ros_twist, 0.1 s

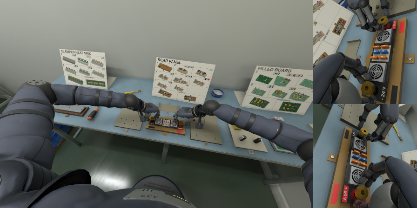R 485 -68 864, 0 -1 -100, 32 95 -1, 31, tips 15 23 124, 24 69 125, 7 70 125, -10 40 66, -22 40 58. L 482 110 863, -1 0 -100, -63 77 1, 30, tips 15 -24 124, 24 -70 125, 6 -69 125, -10 -40 66, -22 -40 59. Base. Camera 126 15 1427, 64 13 -76, 19 -98 0

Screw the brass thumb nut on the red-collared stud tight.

right_twist: {linear: {x: -0.005, y: -0.005, z: 0.000}, angular: {x: 0.07, y: 0.03, z: 1.26}}
right_gripper: {position: 0.031}
right_thumb: {thumb_x: 0.000, thumb_y: 0.000, thumb_z: 0.000}
right_index: {index_x: 0.000, index_y: 0.000, index_z: 0.000}
right_middle: {middle_x: 0.000, middle_y: 0.000, middle_z: 0.000}
right_ring: {ring_x: 0.000, ring_y: 0.000, ring_z: 0.000}
right_little: {little_x: 0.000, little_y: 0.000, little_z: 0.000}
left_twist: {linear: {x: 0.000, y: 0.000, z: 0.000}, angular: {x: -0.02, y: -0.01, z: 1.24}}
left_gripper: {position: 0.030}
left_thumb: {thumb_x: 0.000, thumb_y: 0.000, thumb_z: 0.000}
left_index: {index_x: 0.000, index_y: 0.000, index_z: 0.000}
left_middle: {middle_x: 0.000, middle_y: 0.000, middle_z: 0.000}
left_ring: {ring_x: 0.000, ring_y: 0.000, ring_z: 0.000}
left_little: {little_x: 0.000, little_y: 0.000, little_z: 0.000}
cmd_vel: {linear: {x: 0.000, y: 0.000}, angular: {z: 0.00}}
